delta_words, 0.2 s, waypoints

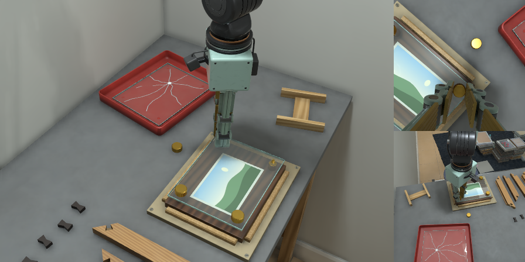R 73 734 795, 0 100 0, -6 0 100, 24. Camera 808, 2 68 74, 100 -2 0

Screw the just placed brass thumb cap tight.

R right 0 cw 12 open 10
